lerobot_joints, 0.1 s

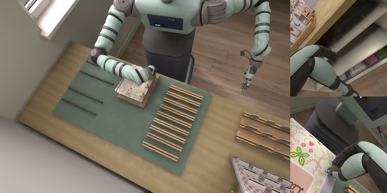R joints 83 34 -54 97 -112 126 55, 404 -24 853, 0 0 -100, -96 27 0, 12, tips 18 28 104, 18 50 104, 3 57 106. L joints -50 49 37 125 85 -46 1, 247 505 720, -1 0 -100, -100 0 1, 81, tips 13 10 103, 18 -89 104, 3 -90 105. Torso joints 136. Base. Camera 885 182 1832, -34 -19 -92, -26 96 -10
{"right_j1.pos": 83.3, "right_j2.pos": 33.6, "right_j3.pos": -53.7, "right_j4.pos": 97.1, "right_j5.pos": -111.9, "right_j6.pos": 126.2, "right_j7.pos": 54.7, "right_grip.pos": 15, "right_thumb_x.pos": 17.9, "right_thumb_y.pos": 28.3, "right_thumb_z.pos": 104.2, "right_index_x.pos": 18.4, "right_index_y.pos": 50.0, "right_index_z.pos": 104.4, "right_middle_x.pos": 2.5, "right_middle_y.pos": 56.6, "right_middle_z.pos": 105.7, "left_j1.pos": -49.7, "left_j2.pos": 49.2, "left_j3.pos": 37.4, "left_j4.pos": 124.8, "left_j5.pos": 85.1, "left_j6.pos": -45.5, "left_j7.pos": 1.0, "left_grip.pos": 100, "left_thumb_x.pos": 12.7, "left_thumb_y.pos": 10.3, "left_thumb_z.pos": 103.3, "left_index_x.pos": 17.8, "left_index_y.pos": -89.0, "left_index_z.pos": 104.3, "left_middle_x.pos": 3.4, "left_middle_y.pos": -89.5, "left_middle_z.pos": 105.2, "t1.pos": 135.6, "forward.pos": 0.0, "left.pos": 0.0, "turn_left.pos": 0.0}

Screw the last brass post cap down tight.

{"right_j1.pos": 85.5, "right_j2.pos": 33.2, "right_j3.pos": -56.3, "right_j4.pos": 95.9, "right_j5.pos": -111.3, "right_j6.pos": 127.3, "right_j7.pos": 49.2, "right_grip.pos": 35, "right_thumb_x.pos": 13.9, "right_thumb_y.pos": 18.3, "right_thumb_z.pos": 104.2, "right_index_x.pos": 17.4, "right_index_y.pos": 60.0, "right_index_z.pos": 105.4, "right_middle_x.pos": 2.5, "right_middle_y.pos": 61.6, "right_middle_z.pos": 105.7, "left_j1.pos": -49.7, "left_j2.pos": 49.2, "left_j3.pos": 37.4, "left_j4.pos": 124.8, "left_j5.pos": 85.1, "left_j6.pos": -45.5, "left_j7.pos": 1.0, "left_grip.pos": 100, "left_thumb_x.pos": 12.7, "left_thumb_y.pos": 10.3, "left_thumb_z.pos": 103.3, "left_index_x.pos": 17.8, "left_index_y.pos": -89.0, "left_index_z.pos": 104.3, "left_middle_x.pos": 3.4, "left_middle_y.pos": -89.5, "left_middle_z.pos": 105.2, "t1.pos": 135.6, "forward.pos": 0.0, "left.pos": -0.1, "turn_left.pos": 0.0}
